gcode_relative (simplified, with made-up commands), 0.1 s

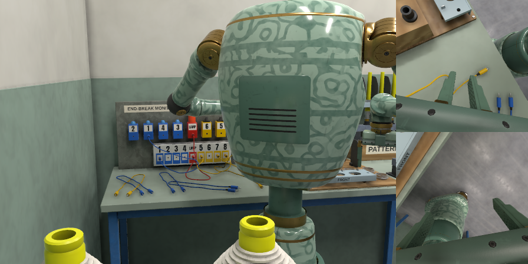R 363 -242 133, 0 0 -100, 0 -100 0, 110. L 413 211 129, -3 -48 -88, -100 9 -1, 24. Base. Camera -1039 -239 470, 88 45 -17, 45 -89 -1

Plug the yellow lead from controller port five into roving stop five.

T2 G91 G1 X-9.7 Y-4.2 Z-7.2 A0.2 B0.1 C-8.8 S24.2
